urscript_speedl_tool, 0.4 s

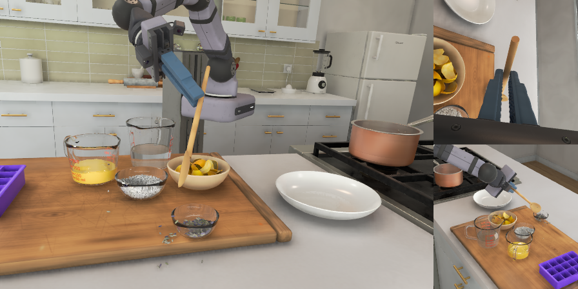R -35 85 625, 61 56 -56, 6 -73 -68, 10. Camera 303, 2 27 96, 100 -6 0

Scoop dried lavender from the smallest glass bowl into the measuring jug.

speedl(in_tool([-0.001, 0.053, 0.060, -0.33, 0.12, 0.60]), a=5)
rq_move(255)
